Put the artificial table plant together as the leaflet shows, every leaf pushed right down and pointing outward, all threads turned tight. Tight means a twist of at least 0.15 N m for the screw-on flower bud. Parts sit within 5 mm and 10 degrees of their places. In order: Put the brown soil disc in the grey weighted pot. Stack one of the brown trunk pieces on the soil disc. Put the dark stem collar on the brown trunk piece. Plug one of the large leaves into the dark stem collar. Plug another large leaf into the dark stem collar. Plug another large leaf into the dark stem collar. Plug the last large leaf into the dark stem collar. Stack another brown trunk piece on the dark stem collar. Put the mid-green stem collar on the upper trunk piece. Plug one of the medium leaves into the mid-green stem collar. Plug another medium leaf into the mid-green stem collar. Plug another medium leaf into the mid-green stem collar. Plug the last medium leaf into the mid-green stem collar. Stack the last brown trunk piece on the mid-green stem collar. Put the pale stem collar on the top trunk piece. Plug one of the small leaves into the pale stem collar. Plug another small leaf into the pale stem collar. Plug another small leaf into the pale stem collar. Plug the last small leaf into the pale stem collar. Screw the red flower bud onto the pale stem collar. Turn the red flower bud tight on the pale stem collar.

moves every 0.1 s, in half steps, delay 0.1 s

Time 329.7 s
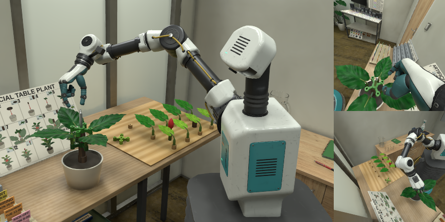C523 R424624551519594470421496439022t515521624i515573626m506543574r490540566l478539559e511570575

hold
R503496498
R506492494500498500500t500491500i499508500
R513480487503492501500t500479500i499520500
R524462478504482502500t500479500i500521499
R540440465505470504500i500513499
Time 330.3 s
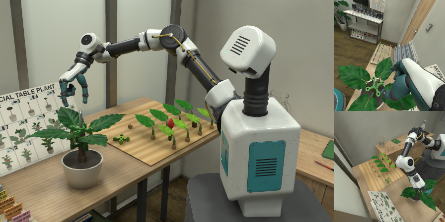C523 R425623550520594471423497437043t515508625i514587626m506543574r490540566l478539559e511569574

R556432465506456506500
R571450481507440507500
R579482509505430508500
R581516538504426510500
R579534557504424510500
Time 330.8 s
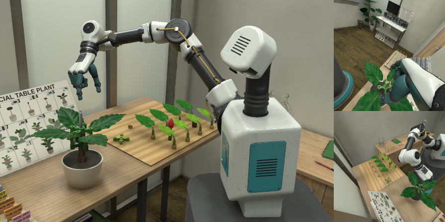C523 R440613547523596486458497409056t515499624i515595625m506543574r490540566l478539559e514564572

R576544568504424510500
R573544570502424511500
R570546576500424512500
R567544579500424512500
R562546582499424510500
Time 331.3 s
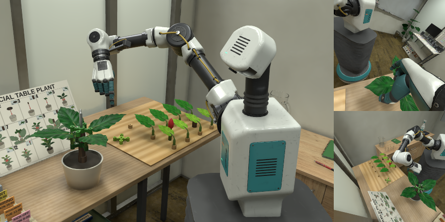C523 R457624565517599501519497402056t515499624i515595625m506543574r490540566l478539559e517569579

R556546585496424509500
R552544585495426508500
R548544586495428508500
R542542585494430506500
R538542585494430506500
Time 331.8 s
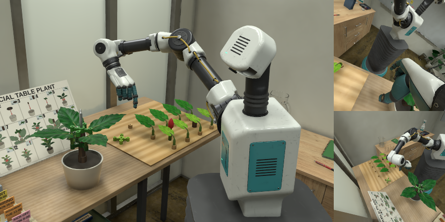C523 R469635586506600504572498431056t515499624i515595625m506543574r490540566l478539559e519575584

R535542585493430504500
R532542584493432504500
R530544585492432503500
R527546587490430504500
R525548588491428501500
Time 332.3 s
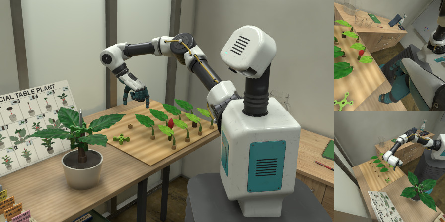C523 R475646606501600499598499481056t515499624i515595625m506543574r490540566l478539559e521580588

R523548588490428499500
R521550589490428499500
R521554593489424498500
R523556592491424496500
R522558590490426495500
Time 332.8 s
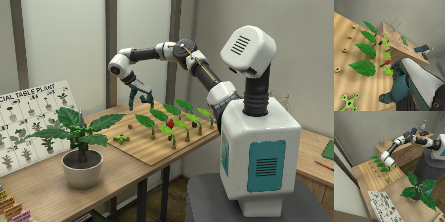C523 R480657625504600491594500535056t515499624i515595625m506543574r490540566l478539559e524586593

R520560580491432494500
R517562565494444494500
R512558537498466497500
R507546515
R503524501
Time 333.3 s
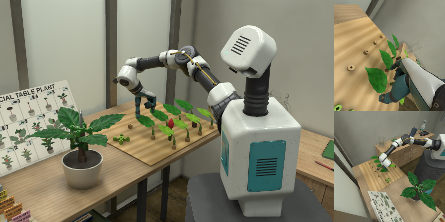C523 R484673643514598487566501576056t515499624i515595625m506543574r490540566l478539559e527593596

R503506498
hold
hold
R505514497501500502500
R507534496
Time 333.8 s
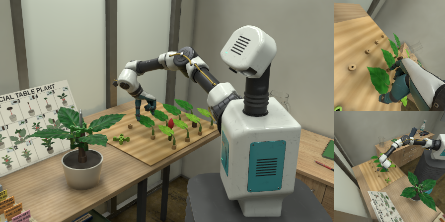C523 R484676643513598488565500576056t515499624i515595625m506543574r490540566l478539559e526594596

R507546496501500502500
R503542498
R503526498
R503508498
hold
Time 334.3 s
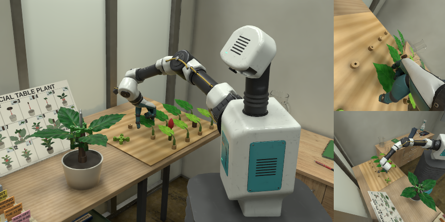C523 R484685643513599489565500576056t515499624i515595625m506543574r490540566l478539559e523597596

hold
hold
Rt500507500i500493500
Rt500513500i500487500
Rt500513500i500487500
Rt500507500i500494500
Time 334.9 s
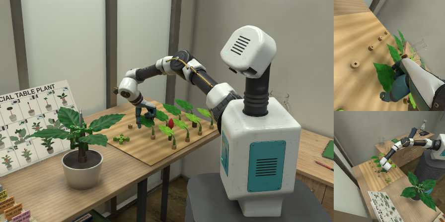C523 R484685643513599489565500576042t515508624i515585625m506543574r490540566l478539559e523597596

Rt501504500i501496500m500500499r500500499
Rt501506500i501493500m500500497r500500497l501500497
hold
R502490496t500507500i500492500m500500497r500500497
R502486496t500508500i500493500m500500497r500500497l501501498
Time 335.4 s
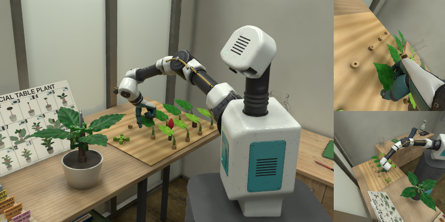C523 R484685643513599489565500576036t515511624i515581625m506543571r490540563l479539557e523597596

R502482496m500500497l501501498
R505484497m500500497r500500497l500500498
R503486498t501507500m500500497r500501497l500500498
R503492498
Rm500501498l500501499
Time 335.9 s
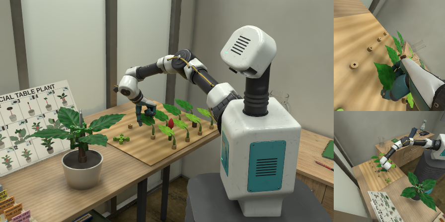C523 R484683643513599489565500576036t515511624i515581625m506543566r490541559l479540553e524597596

hold
Rr500501499l500501499
R503486498
R503472498
R502446496
R504422495
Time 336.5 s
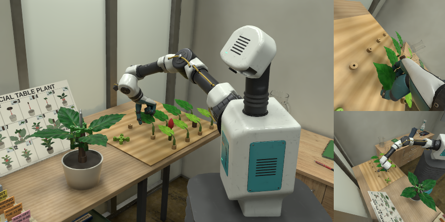C523 R484680643513599489565500576037t515511624i515581625m506544565r490542557l478541552e525596596

R502400480499508503500
R495390451499522506500
R490394417498540508500
R486414385498554511500
R488430370496562509500
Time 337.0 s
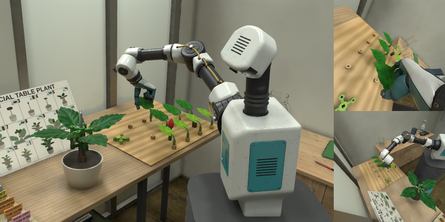C523 R482657632506599487577504563037t515511624i515581625m506544565r490542557l478541552e532588597

R492438368495564508500
R496440370494564506500
R499440372494562502500
R503438375494560499500
R506436380493558497500
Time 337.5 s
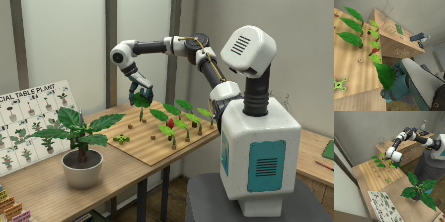C523 R480642602493599485598510517037t515511624i515581625m506544565r490542557l478541552e534580594

R509432380495558496500
R513432383495558492500
R511432384495560489500
R503434389495564489500
R483444399496570490500
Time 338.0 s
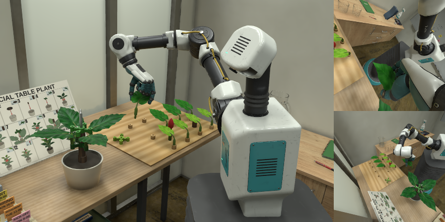C523 R481627574491599487595504469037t515511624i515581625m506544565r490542557l478541552e536573591

R460458411498576494500
R440470424498580497500
R432478434497580499500
R428482439497580499500
R427484442498580501500
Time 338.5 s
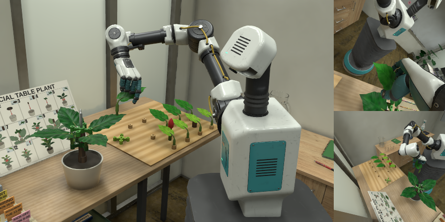C523 R470618556489599492559501419037t515511624i515581625m506544565r490542557l478541552e534567586

R427486442498582501500
R429486441498582501500
R436500448498574501500
R450526458498558501500
R468546473498540501500
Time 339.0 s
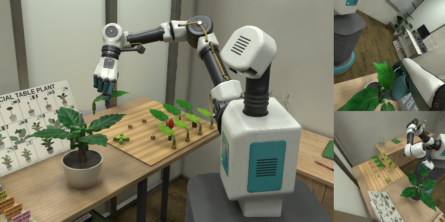C523 R455616544487599500505500400037t515511624i515581625m506544565r490542557l478541552e533562582

R486552485
R497540495499508503500t499507500r500501500
R501522497
hold
hold
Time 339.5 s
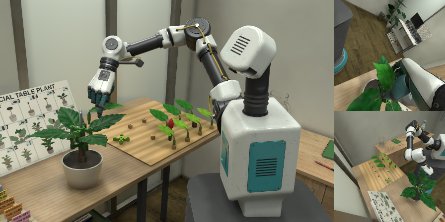C523 R450626541487599501487500401037t514511624i515581625m506544565r490542557l478541552e531564583

hold
R503498498
R504500500499500498500
R507504503495502496500
R507506503
R506506501
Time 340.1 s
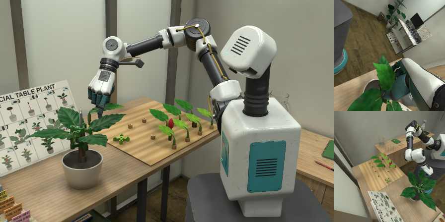C523 R451627541488599500487499401037t514511624i515581625m506544565r490543557l478541552e531565584

R503504498
R502502496t501507500
R502502496
R503504498
R502506499
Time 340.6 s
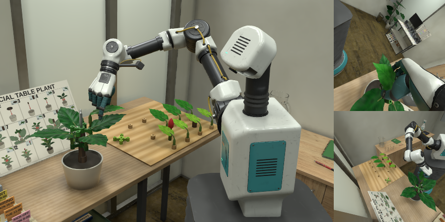C523 R451629541488599499486498401037t515511624i515581625m506544565r490543557l478541552e531566585

R502506499
R502508499
R502508496
R502508496
R501506497
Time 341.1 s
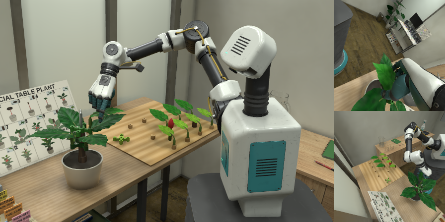C523 R451631541488599499486498401037t515511624i515581625m506544565r490543557l478541552e531568586

R501508497
R501508497
R503506498
R503502498500502500500
hold
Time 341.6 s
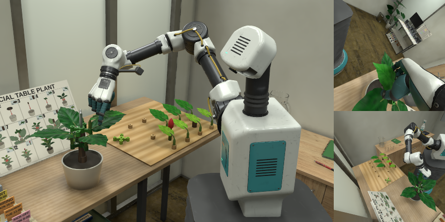C523 R451634541488599499486498401037t515511624i515581625m506544565r490543557l478541552e530568586

hold
Rt501506500i500494500
Rt500503500i500498500
Rt500499500i500501500
Rt500497500i500503500
Rt500495500i500504500
Rt500487500i500513500m500499503r500498503l500499502
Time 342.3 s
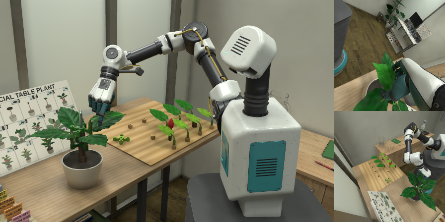C523 R451634541488599499485498401040t515509624i515583625m506544565r490543557l478541552e530569586

Rt500489500m500500506r500498504
Rt500494500i500507500m500499507r500499503l501498503
Rm500500505r500500502l501498503
R502484499m500500503r500500502l501499503
R502466499m500500502l500499502
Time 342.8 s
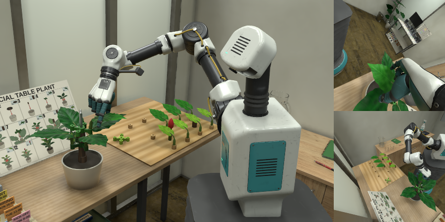C523 R451634541488599499485498401057t515498625i515596625m506543572r490541561l479539556e530569586

R500442500r500500502l500500502
R497426502r500500502
R488436510501500497500r500500502
R480460517501502497500r500500502l500500501
R484486515l500500501
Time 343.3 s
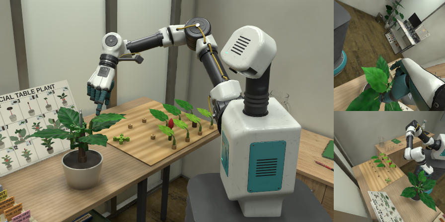C523 R450622542489599500485498401057t515498625i515596625m506543574r490541565l479539558e531563583

R491494508
hold
hold
hold
B500499498
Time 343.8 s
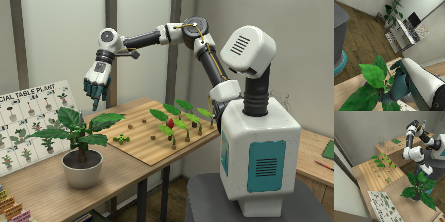C523 R447621545490599500484498401057t515498625i515596625m506543574r490541566l478539559e529563581

B501493488
B503484472
B504475456
R503500508 B505467443
B505463435
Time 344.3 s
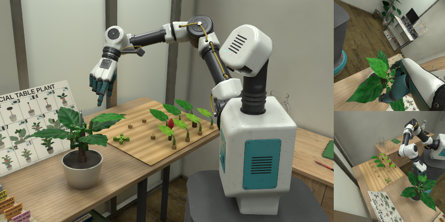C523 R451620559490599501477499403057t515498625i515596625m506543574r490541566l478539559e536563590

B506461431
B506461431
B505464438
B504470446
B503478460
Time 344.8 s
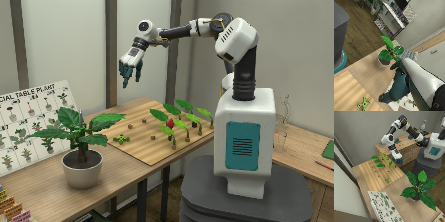C523 R471621607490599503454498411057t515498625i515596625m506543574r490541566l478539559e561563615

B502487476
hold
hold
hold
hold
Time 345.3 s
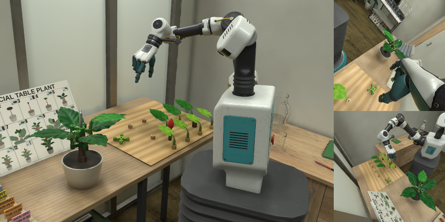C523 R481620620490599504447498415057t515498625i515596625m506543574r490541566l478539559e570562621

hold
hold
hold
hold
R506508506
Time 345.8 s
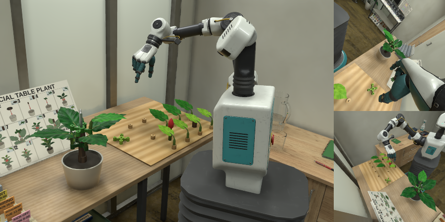C523 R481621620490599504447498415057t515498625i515596625m506543574r490541566l478539559e570563622

R512524523500502500500
R522548545499504498500
R529566560498506497500
R537586573500506496500
R540596581500508496500
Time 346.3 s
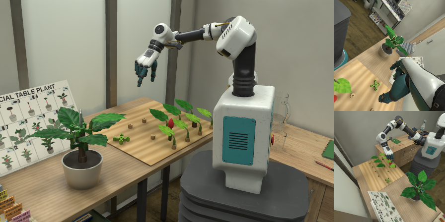C523 R484629628491600503445498416057t515498625i515596625m506543574r490541566l478539559e573570627

R542600585500510496500
R541600587500510496500
R542602589500510496500
R541600587500510496500
R537594576501510497500
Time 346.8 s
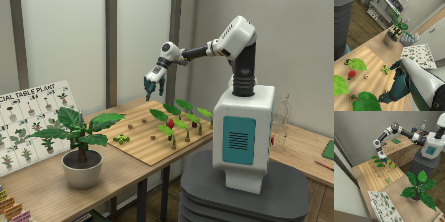C523 R494654649495600502439498421057t515498625i515596625m506543574r490541566l478539559e575587635

R530584559501508497500
R519568533
R508550512
R502526499
hold
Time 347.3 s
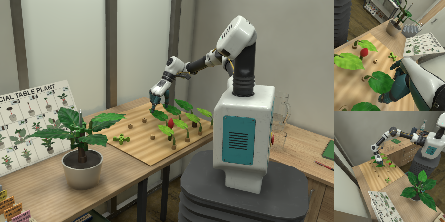C523 R500674662497600501435499424057t515498625i515596625m506543574r490541566l478539559e571595637

R502498496
hold
hold
R501514494
R501532494502502499500
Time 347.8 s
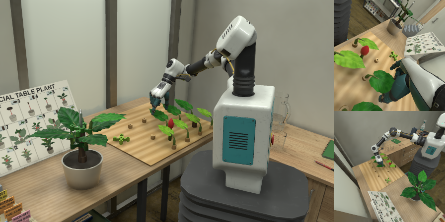C523 R500676662497600502435499424057t515498625i515596625m506543574r490541566l478539559e570596637

R501546494
R502542496
R502526496
R502508496
hold
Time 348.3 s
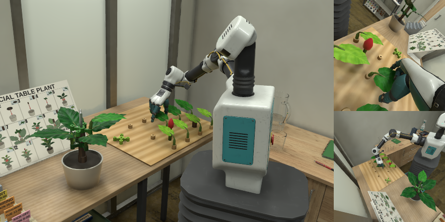C523 R499685662498600502434500425057t515498625i515596625m506543574r490541566l478539559e567598637

R502496496
hold
Rt500510500i500489500
Rt500511500
Rt500510500i500490500
Rt500509500i500490500
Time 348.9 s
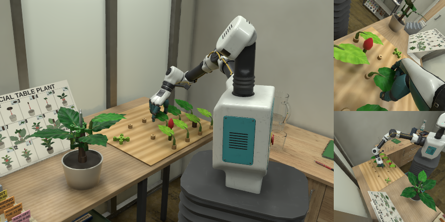C523 R499685662498600502434500425043t515507625i515586626m506543574r490541566l478539559e567598637

Rt500508500i500496500
Rt500501500i500499500
Rt500504500i501495500m500500497r500500497l501501498
hold
R502492496t501506500i501492500m500500497r500500497l501500497
R502488496m500500497r500500497l500500498
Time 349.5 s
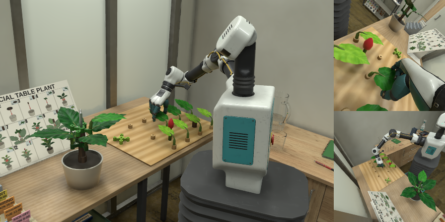C523 R499685662498600502434500425038t515510625i515582626m506543572r490541564l479539558e567598637

R501484497t500506499m500500497l500500498
R501482497t500507499m500500497r500500497l500500498
R501486497
R502490496m500500497r499501497l500501498
hold
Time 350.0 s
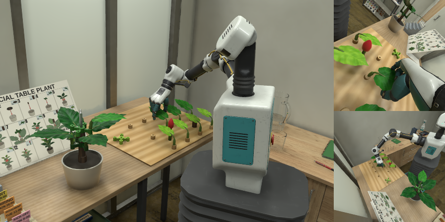C523 R499683662497600502434500425036t515511624i515582626m506543567r491541560l479539554e568598637

hold
Rt500505500m500501499r500501499l500501499
hold
hold
R502496499
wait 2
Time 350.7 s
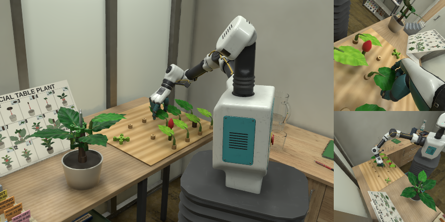C523 R499683662498600502434500425037t516511624i515582626m506544565r490542557l478541552e568598637

hold
R502480496
R502460496
R502434496
R501414494
R495388489500498500500
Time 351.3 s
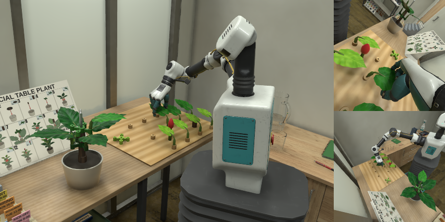C523 R499678662497600502434500425037t515511624i515581626m506544565r490542557l478541552e571596637

R490370478
R480362461503496501500
R471364447503496501500
R467368440501494502500
R466370439
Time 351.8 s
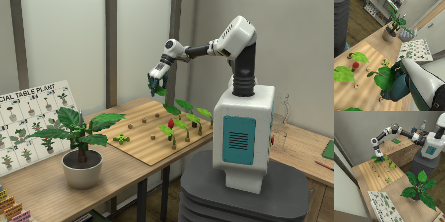C523 R496647656497600504436501423037t515511624i515581626m506544565r490542557l478541552e575585634

R468380442501496502500
R472394449
R480420461
R486444474
R493470485
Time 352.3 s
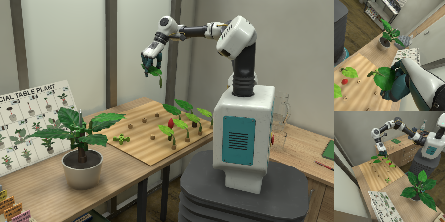C523 R488621643496600505438501421037t515511624i515581626m506544565r490542557l478541552e572571627

hold
hold
R502496496
hold
B501501503
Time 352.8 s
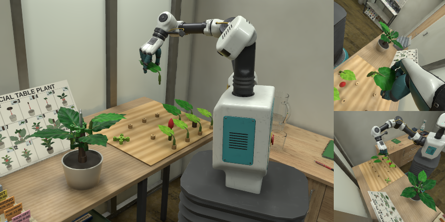C523 R487617642496600504438501422037t515511624i515581626m506544565r490542557l478541552e571569626

B504505513
B508512528
B512518542
B515523554
B517527563
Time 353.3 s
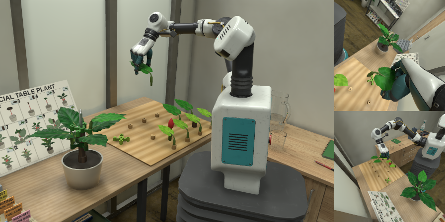C523 R478617635495600504442500418037t515511624i515581626m506544565r490542557l478541552e558568622

B519530571
B520531574
B519532574
B518531571
B517528565
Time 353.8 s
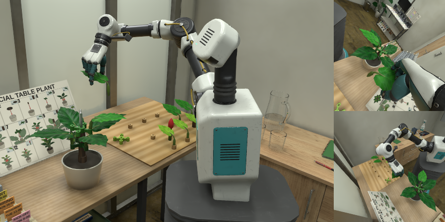C523 R431618591495600503467501406037t515511624i515581626m506544565r490542557l478541552e516568603

B516523556
B513519545
B508513531
B504507517
hold
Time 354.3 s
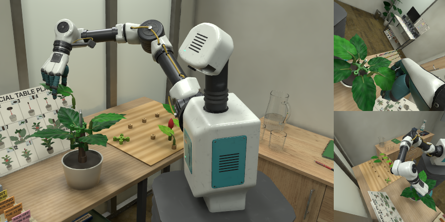C523 R408618554494600502486501401037t515511624i515581626m506544565r490542557l478541552e490569583

hold
hold
hold
hold
hold
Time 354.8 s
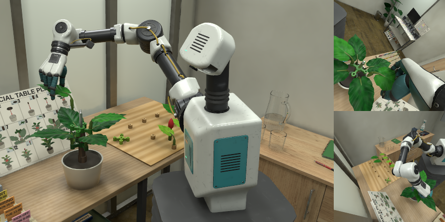C523 R408617553494600501486501401037t515511624i515581626m506544565r490542557l478541552e488569582

hold
hold
R508492486498500501500
R510492470496498505500
R516506461495498510500
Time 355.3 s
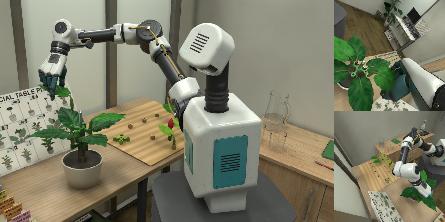C523 R408617552494600501486500401037t515511624i515581626m506544565r490542557l478541552e489568582

R520528464494496513500
R520540475497498514500
R513538487499498510500
R507520496
hold
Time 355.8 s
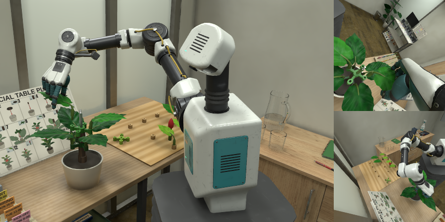C523 R411624546485599498489496401037t515511624i515581626m506544565r490542557l478541552e494572587

R503498498501500502500
hold
R503496498
hold
R502498499
